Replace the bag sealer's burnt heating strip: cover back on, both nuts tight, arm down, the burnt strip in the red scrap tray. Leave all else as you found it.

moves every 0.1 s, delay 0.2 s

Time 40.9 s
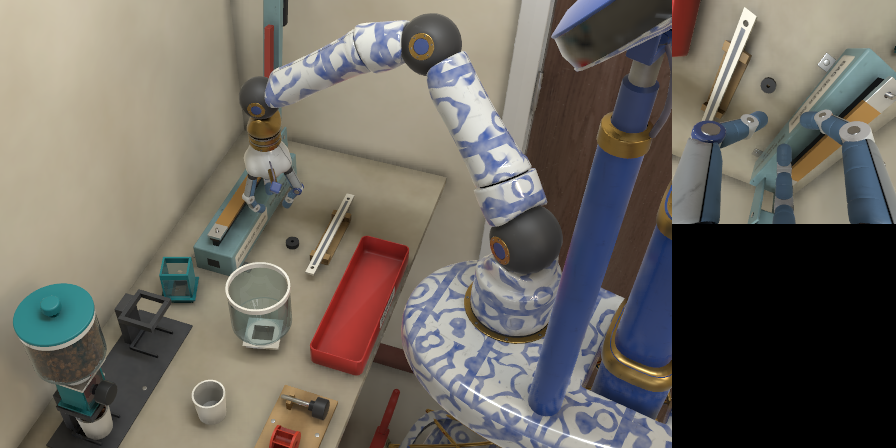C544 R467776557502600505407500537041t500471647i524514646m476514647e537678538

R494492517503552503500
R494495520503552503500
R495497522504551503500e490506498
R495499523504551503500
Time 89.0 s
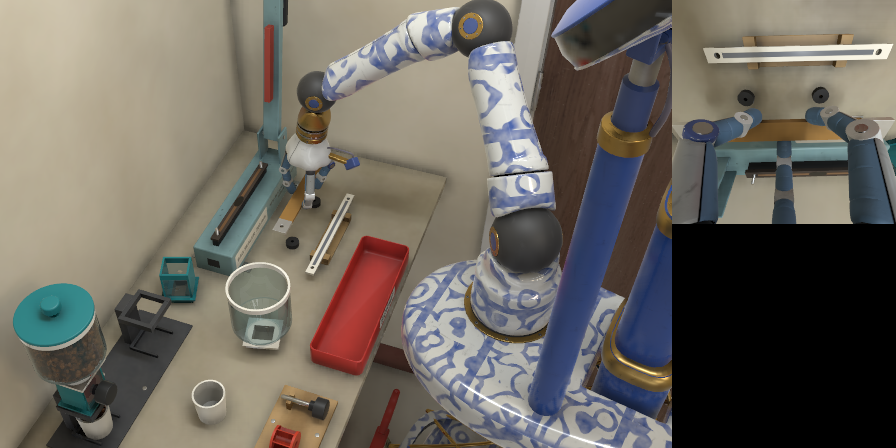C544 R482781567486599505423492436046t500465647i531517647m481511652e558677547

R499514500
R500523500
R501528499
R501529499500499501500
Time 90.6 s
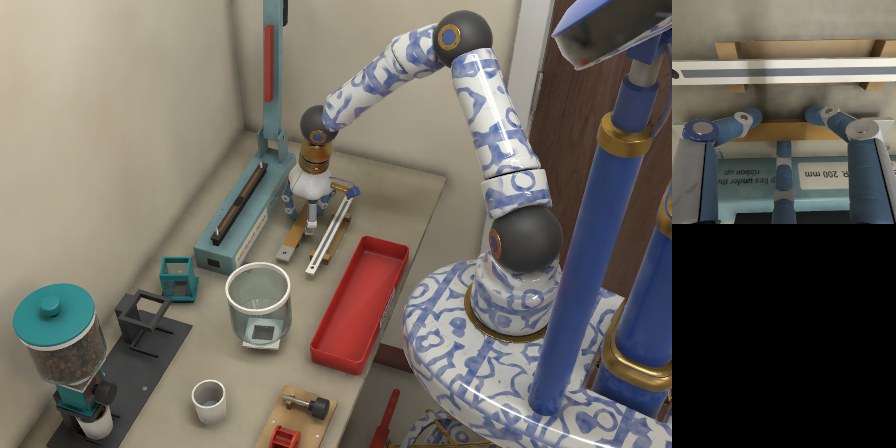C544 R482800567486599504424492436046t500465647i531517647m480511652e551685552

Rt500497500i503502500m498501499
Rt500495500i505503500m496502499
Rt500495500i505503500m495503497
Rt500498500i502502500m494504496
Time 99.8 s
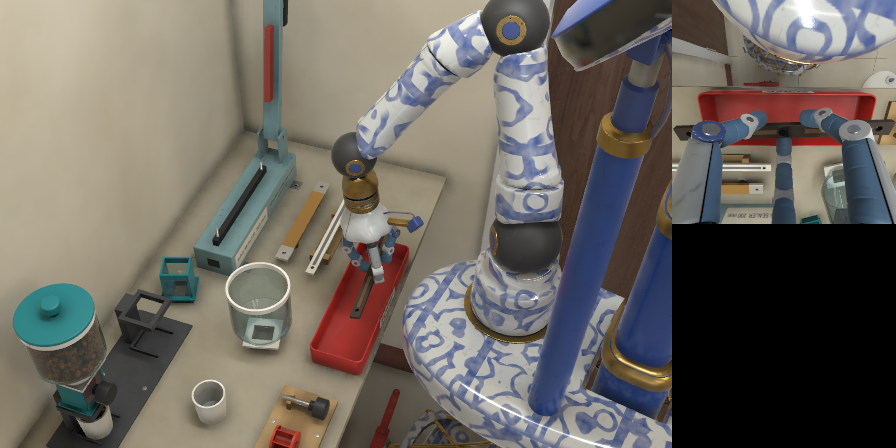C544 R516776511515599495425508434033t500470647i526513647m487507649e563656516

R498526499500501500500
R499528500
R500526500e479515517
R500525499501500500500e480515515
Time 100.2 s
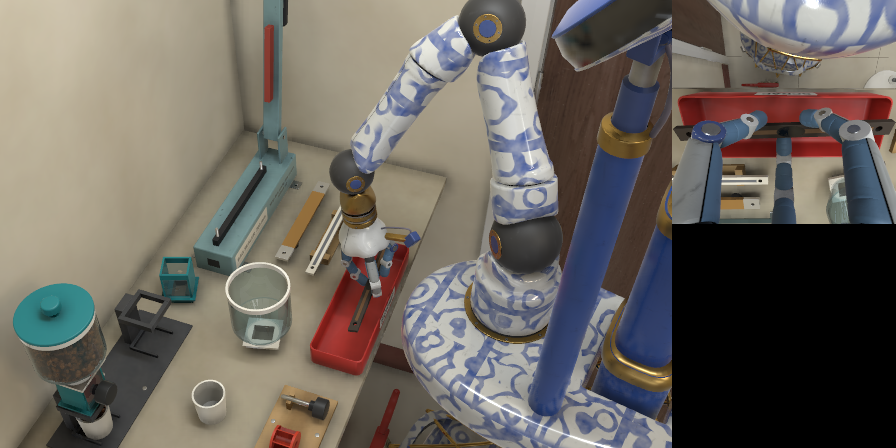C544 R515786510515599494425507435033t500471647i526513647m487507649e556660523

R500524500e480514510
R500519500
R500513500
R500506500500500500500
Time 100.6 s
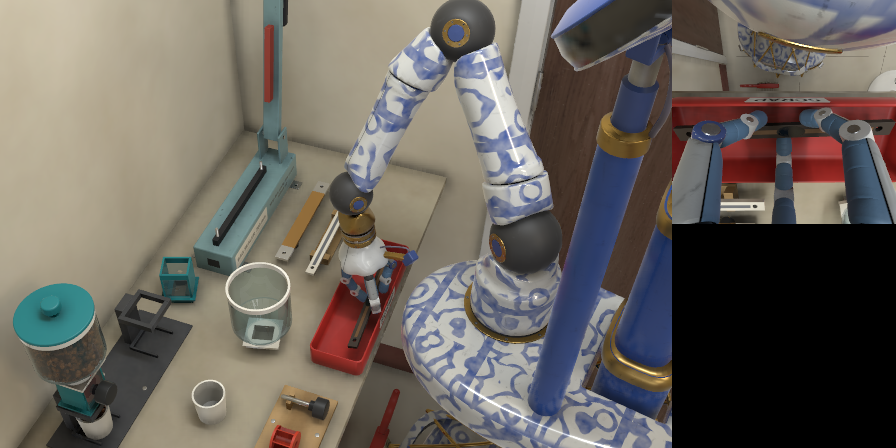C544 R515797510515599495425508435033t500471647i526513647m487507649e547666530

hold
hold
hold
R500500500
Rm495503500
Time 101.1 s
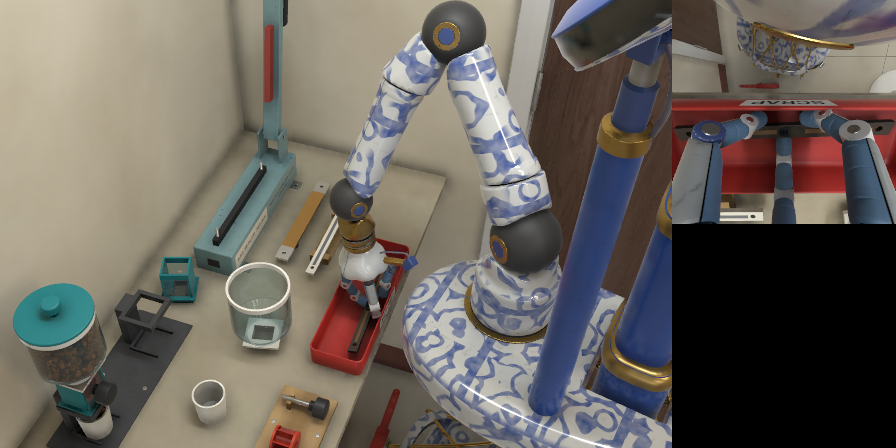C544 R515800510515599495425508435033t500471647i526513647m487507649e544668531

hold
hold
Rm495503500
Rm495503499
hold
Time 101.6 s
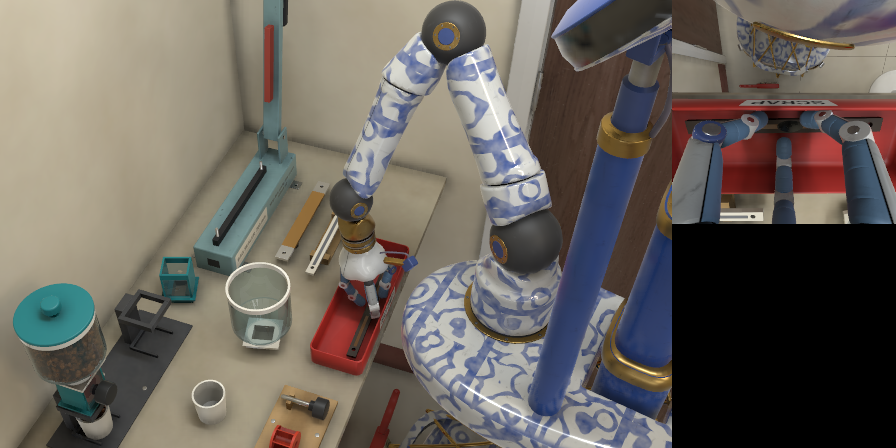C544 R515800510515599495425508435036t500471647i525514647m482510649e544668531

Rm498501499
Rm500500499
Rm500500499
Rm500500499
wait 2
R500491500m497502500
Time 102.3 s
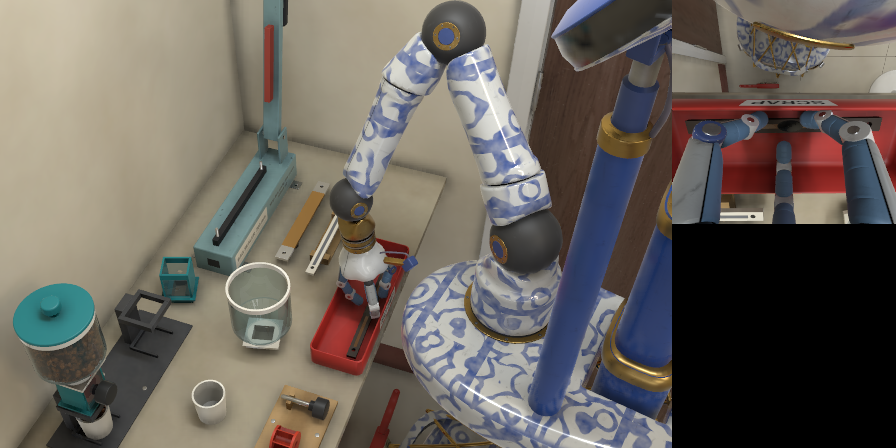C544 R515800510515599495425508435038t500471647i525514647m479512647e544668531

R500482500
R500473502
R498469506500500501500
R492475522501500503500
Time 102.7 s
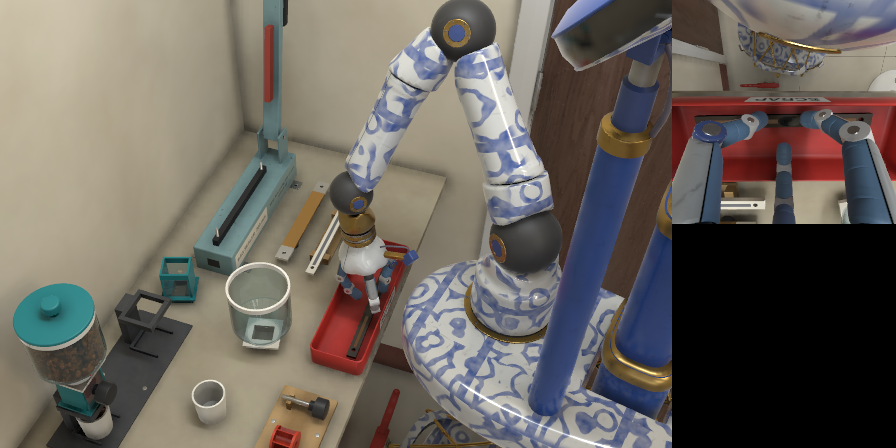C544 R515794510515599495425508435040t500471647i525514647m476514647e547666529

R486485539502500505500
R483493550502500507500
R483496552503500508500
R483497553503500508500
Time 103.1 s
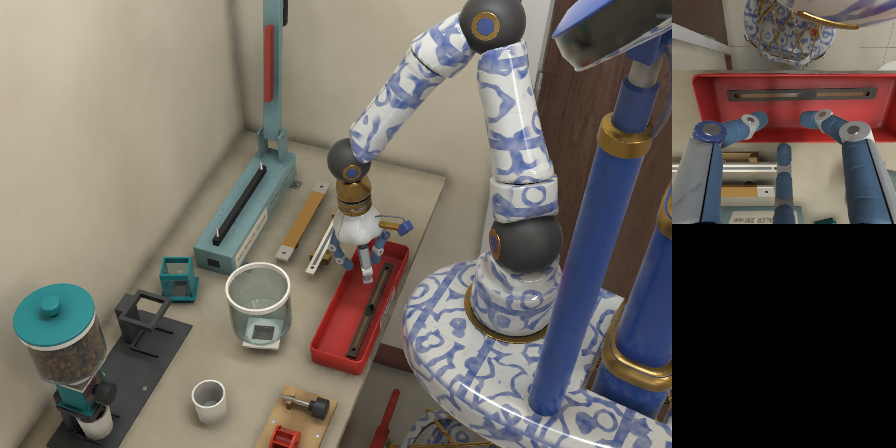C544 R511785522509600497424505435041t500472647i525514647m476514647e557661527

R483497553503500507500e510512521
R484498549503500507500
R485498544503500506500
R488498533503500505500
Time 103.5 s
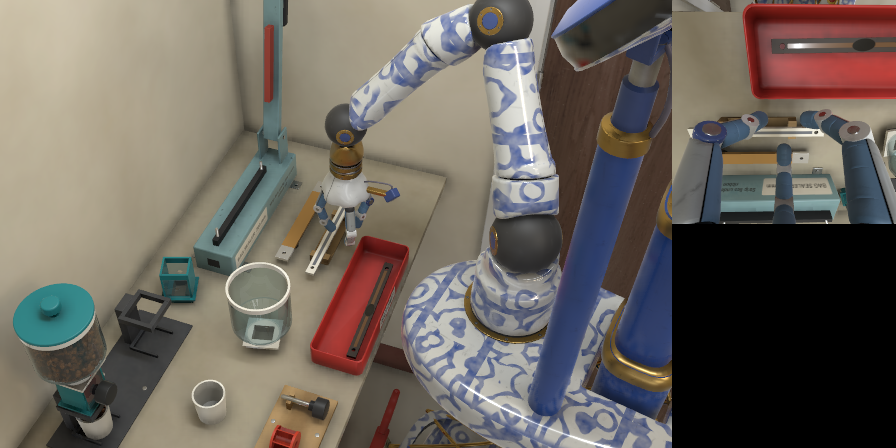C544 R503784545499600500424499435041t500472647i525514647m476514647e562665535

R493499522503500504500
R497500511
hold
R499500500
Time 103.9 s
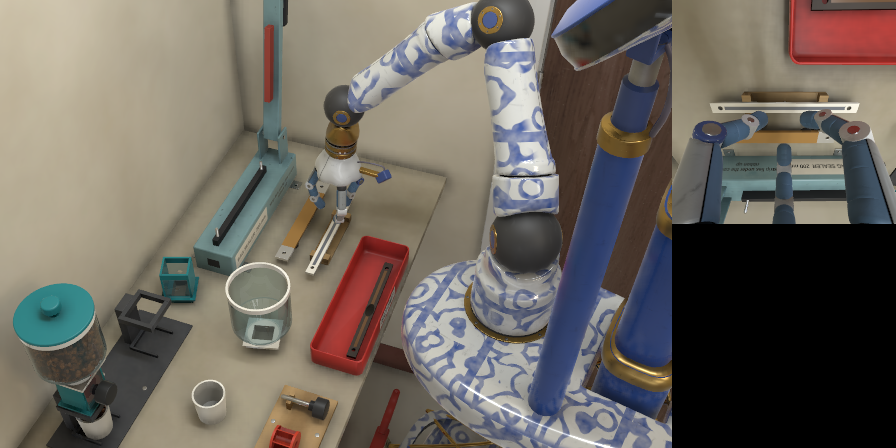C544 R498783557492600503425496435041t500472647i525514647m476514647e564669540

R500499500500500500500
R500500500
hold
R500506499
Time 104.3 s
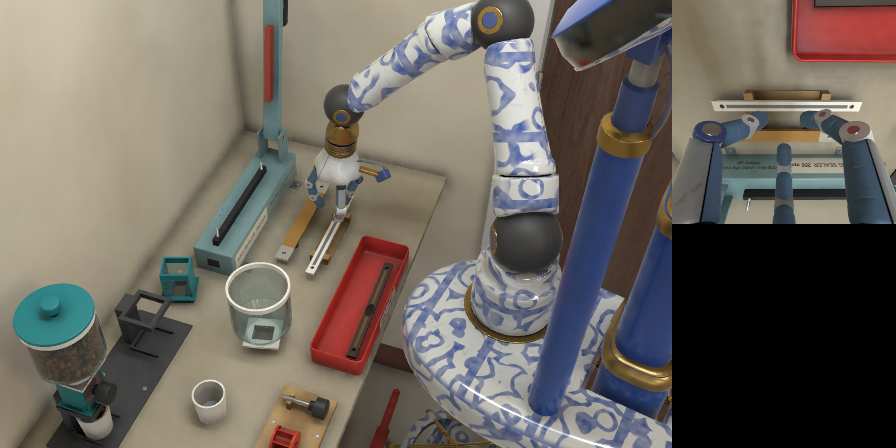C544 R498783558492600503425496434041t500472647i525514647m476514647e564669540

R500512498
R499519498
R499524497
R500525498
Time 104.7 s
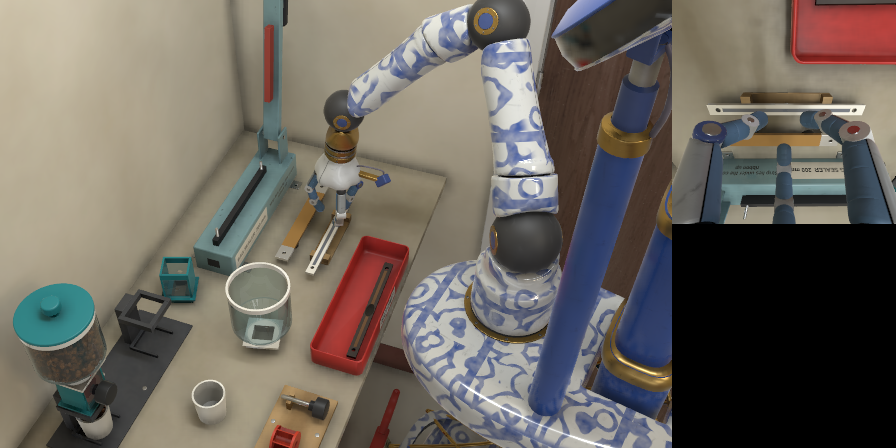C544 R498787557492600503425496434041t500472647i525514647m476514647e563670541

R501523498
R501518498
R500512499
R500506500
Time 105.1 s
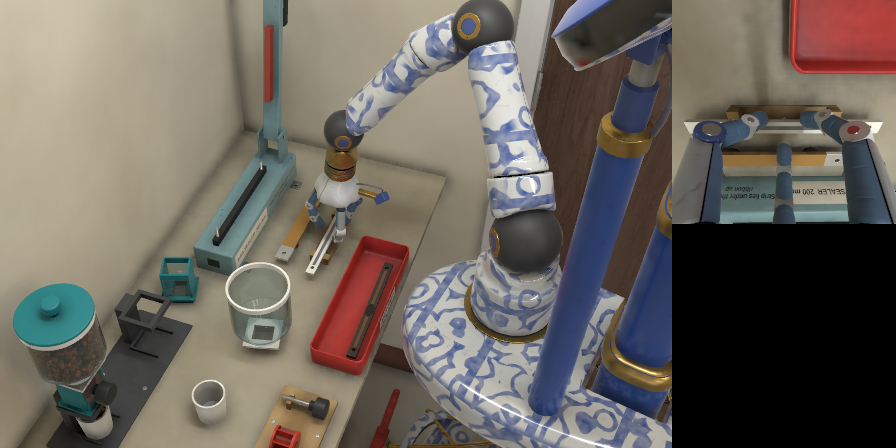C544 R498797556492600502425495435041t500472647i525514647m476514647e558675545

R500501501500501500500
R500499500
hold
Rm505497500
